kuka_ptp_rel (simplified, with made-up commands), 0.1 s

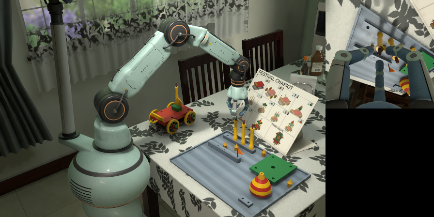R joints 34 38 84 5 52 72, 464 -318 169, -1 0 -100, -32 -95 0, 28, tips 0 -22 146, 19 11 146, -19 11 147. Torso joints 286. Base. Camera -853 -871 961, 71 53 -47, 57 -82 -6

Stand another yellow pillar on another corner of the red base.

PTP_REL {A1 -0.05, A2 0.75, A3 0.19, A4 0.06, A5 -0.94, A6 -0.06}
GRIP(28.0)
